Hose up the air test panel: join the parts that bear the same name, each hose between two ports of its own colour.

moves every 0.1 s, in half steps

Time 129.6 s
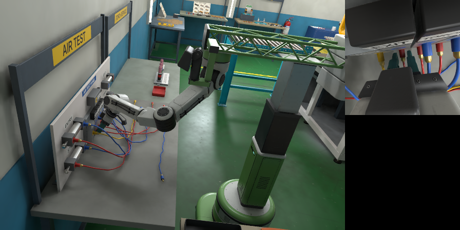C529 R420719570450587501503501600025e510657514

R517464495500494500500
R524454489500484500500
R531456480500474500500
R540464472500466500500e515486481
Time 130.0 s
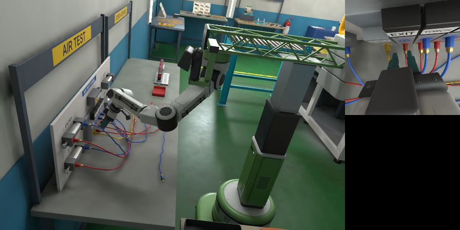C529 R426710567450587494489500599025e512654511

R550478462500462500500e522492477
R561492456500460500500e534504475
R572502450500460500500e544514475
R577510445500460500500e554518474
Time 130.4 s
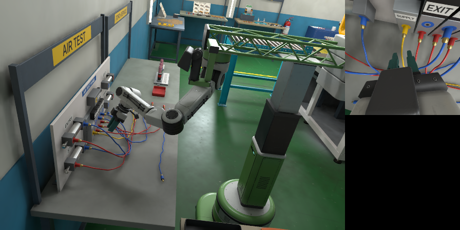C529 R439709558454586481462500592025e519654506

R579516442500460500500e556520475
R579518444500460500500e559522477
R581518444502462500500e563520478
R581516444502462498500
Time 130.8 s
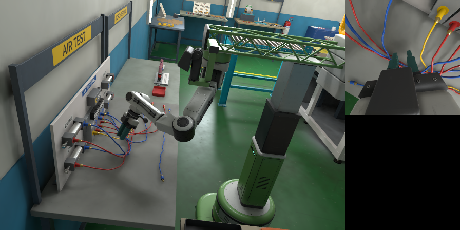C529 R456713546460587470437499578025e532659501

R581516444500460498500
R581518446500460500500
R583518446500460500500e569518489
R583516444500460498500e569512489
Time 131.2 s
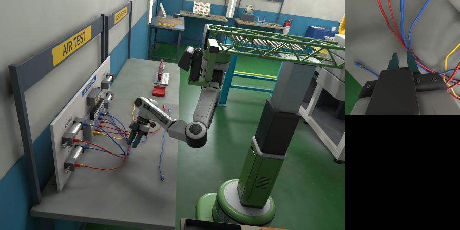C529 R473716534471587460418499557025e547663498

R581516444500460498500e572514493
R583518446500462500500e575516498
R583518446500462500500e577510498
R583518446500460498500
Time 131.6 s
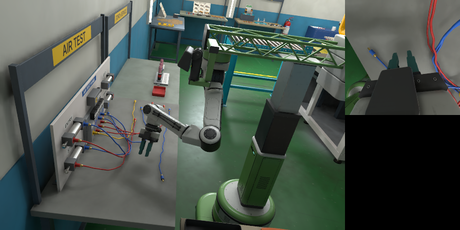C529 R491720522483587453405499531025e563666497

R582518448500460498500
R580518450500460500500
R575520453500462500500
R566522459500462500500e556510514
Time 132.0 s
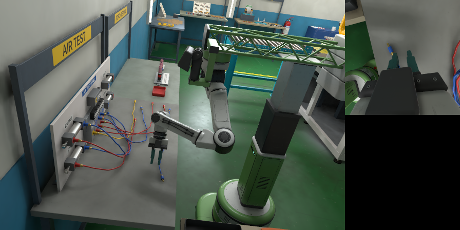C529 R507724512497587451400499503025e579669499

R553522468500462498500e539512513
R540522476500468498500
R528522485500474500500
R517518491500482500500
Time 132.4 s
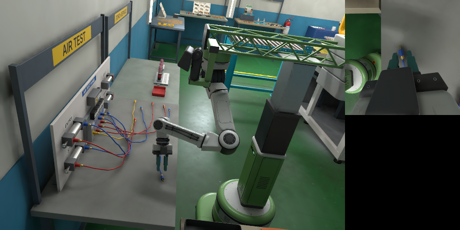C529 R514729508508587451402499482025e586672502

R507514497500490500500
R504510499500496500500
hold
hold
hold
